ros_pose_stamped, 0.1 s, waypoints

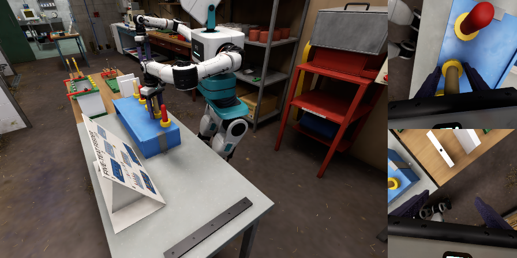R 400 -440 275, 0 0 -100, -50 -87 0, 128. L 425 110 124, 0 0 -100, 75 66 0, 65. Base. Camera 483 1038 643, -22 -79 -57, -95 30 -4
right_pose: {position: {x: 0.4002, y: -0.4398, z: 0.2753}, orientation: {x: 0.966, y: -0.257, z: 0.002, w: 0.000}}
right_gripper: {position: 0.1280}
left_pose: {position: {x: 0.4247, y: 0.1103, z: 0.1237}, orientation: {x: 0.413, y: 0.911, z: -0.001, w: 0.002}}
left_gripper: {position: 0.0651}
base: {forward: 0.0000, left: 0.0000, turn_left: 0.000}

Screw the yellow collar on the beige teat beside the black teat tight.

right_pose: {position: {x: 0.4002, y: -0.4398, z: 0.2753}, orientation: {x: 0.968, y: -0.252, z: 0.000, w: -0.001}}
left_pose: {position: {x: 0.4247, y: 0.1103, z: 0.1507}, orientation: {x: 0.413, y: 0.911, z: -0.001, w: 0.002}}
